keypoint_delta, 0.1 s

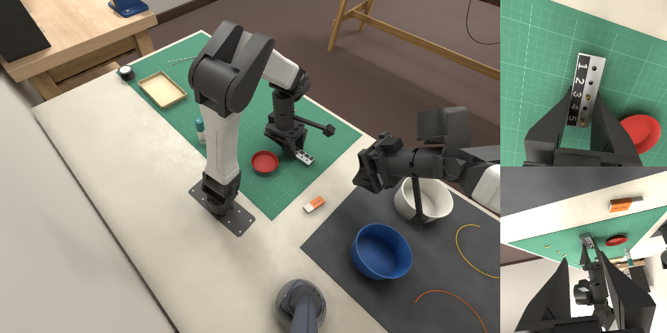R 272 520 315, -46 72 52, -76 -1 -65, 48. L 144 616 459, 14 98 -15, -67 -2 -74, 32. Camera 1453, 0 83 55, 100 0 0

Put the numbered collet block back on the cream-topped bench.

R500500500500500500500500500 L500500500507500507493500492
